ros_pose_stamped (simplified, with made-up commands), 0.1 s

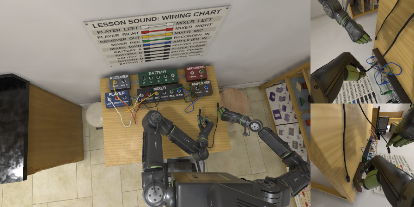R 454 -201 880, 76 20 -61, -22 97 5, 6, tips 15 32 124, 16 62 126, 7 44 75, -9 40 66, -22 39 59. L 387 -40 976, 85 35 -40, -38 92 0, 0, tips 11 -41 125, 17 -50 125, 7 -45 65, -10 -42 57, -21 -41 52. Base. Camera 251 217 1965, 21 0 -98, 1 -100 0
right_pose: {position: {x: 0.4538, y: -0.2014, z: 0.8797}, orientation: {x: -0.088, y: 0.894, z: 0.071, w: 0.434}}
right_gripper: {position: 0.0057}
right_thumb: {thumb_x: 0.0151, thumb_y: 0.0320, thumb_z: 0.1241}
right_index: {index_x: 0.0156, index_y: 0.0618, index_z: 0.1256}
right_middle: {middle_x: 0.0066, middle_y: 0.0438, middle_z: 0.0747}
right_ring: {ring_x: -0.0095, ring_y: 0.0400, ring_z: 0.0657}
right_little: {little_x: -0.0216, little_y: 0.0391, little_z: 0.0594}
left_pose: {position: {x: 0.3871, y: -0.0397, z: 0.9764}, orientation: {x: -0.162, y: 0.820, z: 0.107, w: 0.538}}
left_gripper: {position: 0.0000}
left_thumb: {thumb_x: 0.0112, thumb_y: -0.0414, thumb_z: 0.1249}
left_index: {index_x: 0.0167, index_y: -0.0505, index_z: 0.1253}
left_middle: {middle_x: 0.0066, middle_y: -0.0447, middle_z: 0.0647}
left_ring: {ring_x: -0.0099, ring_y: -0.0420, ring_z: 0.0573}
left_little: {little_x: -0.0215, little_y: -0.0410, little_z: 0.0519}
base: {forward: 0.0000, left: 0.0000, turn_left: 0.000}

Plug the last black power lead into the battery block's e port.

right_pose: {position: {x: 0.4537, y: -0.2009, z: 0.8777}, orientation: {x: -0.089, y: 0.894, z: 0.071, w: 0.433}}
right_gripper: {position: 0.0059}
right_thumb: {thumb_x: 0.0153, thumb_y: 0.0313, thumb_z: 0.1249}
right_index: {index_x: 0.0156, index_y: 0.0617, index_z: 0.1256}
right_middle: {middle_x: 0.0066, middle_y: 0.0438, middle_z: 0.0748}
right_little: {little_x: -0.0215, little_y: 0.0391, little_z: 0.0592}
left_pose: {position: {x: 0.3871, y: -0.0401, z: 0.9765}, orientation: {x: -0.162, y: 0.820, z: 0.107, w: 0.538}}
left_thumb: {thumb_x: 0.0154, thumb_y: -0.0511, thumb_z: 0.1225}
left_index: {index_x: 0.0187, index_y: -0.0417, index_z: 0.1224}
left_middle: {middle_x: 0.0066, middle_y: -0.0447, middle_z: 0.0649}
left_ring: {ring_x: -0.0100, ring_y: -0.0421, ring_z: 0.0572}
left_little: {little_x: -0.0215, little_y: -0.0411, little_z: 0.0528}
base: {forward: -0.0001, left: -0.0001, turn_left: 0.000}
